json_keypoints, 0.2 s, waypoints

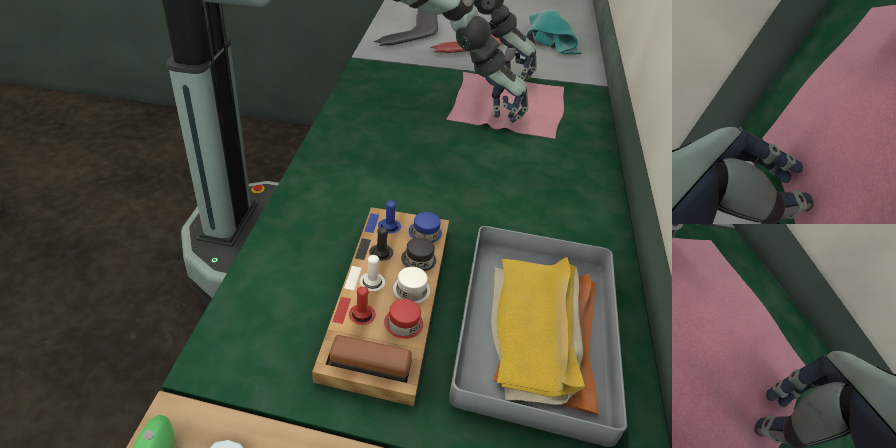R 694 -122 24, 0 0 -100, 100 -6 0, 20, tips 12 23 106, 20 52 108, 4 58 107, -8 34 53. L 711 68 23, 0 1 -100, -100 5 0, 20, tips 13 -23 106, 22 -55 108, 6 -57 107, -8 -34 54. Base. Camera 626 -1302 681, -20 72 -66, 97 26 -1
{"right": {"points": [694.7, -121.5, 144.4, 674.5, -120.8, 24.5, 714.2, -123.2, 24.3], "thumb": [12.3, 22.8, 106.0], "index": [19.5, 52.2, 107.9], "middle": [4.1, 58.2, 107.1], "ring": [-8.3, 33.6, 52.5]}, "left": {"points": [711.1, 67.2, 143.4, 691.0, 68.9, 23.4, 730.8, 66.9, 23.4], "thumb": [13.0, -23.3, 105.8], "index": [22.2, -54.8, 108.3], "middle": [5.6, -56.8, 107.1], "ring": [-8.5, -33.7, 53.7]}, "base": [0.0, 0.0, 0.000]}

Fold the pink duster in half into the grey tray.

{"right": {"points": [690.5, -122.8, 144.4, 650.3, -120.7, 24.4, 730.6, -125.4, 24.4], "thumb": [12.2, 3.6, 104.9], "index": [20.0, 76.0, 105.5], "middle": [4.8, 75.0, 105.7], "ring": [-8.3, 33.8, 55.6]}, "left": {"points": [711.2, 67.1, 143.8, 671.3, 69.9, 23.9, 750.6, 65.9, 23.7], "thumb": [12.9, -4.0, 105.3], "index": [19.9, -75.5, 105.0], "middle": [5.6, -75.8, 105.1], "ring": [-8.5, -33.7, 55.7]}, "base": [-0.1, 0.5, 0.000]}
